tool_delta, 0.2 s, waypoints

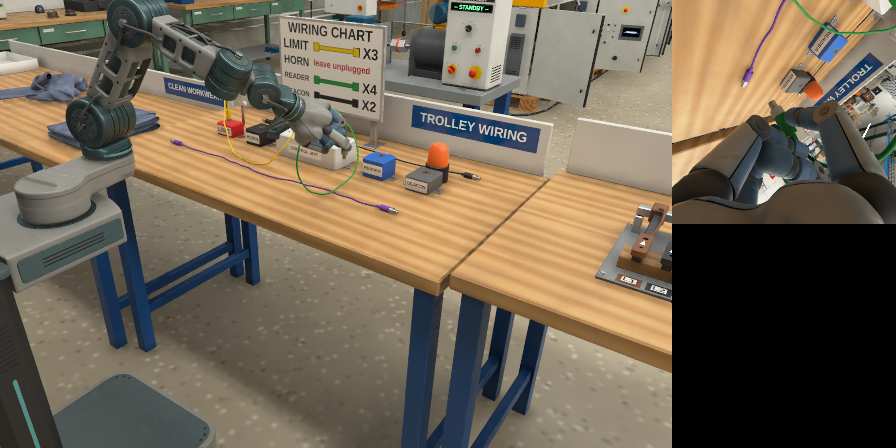R 16 429 1238, 64 62 45, 51 -78 35, 0, tips 0 22 127, 14 0 157, 0 -18 95, -14 0 157. Base. Camera 1468, 0 46 89, 100 0 0

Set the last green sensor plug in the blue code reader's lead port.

R531534538499500499500t500507493i480500488m500494502r520500488
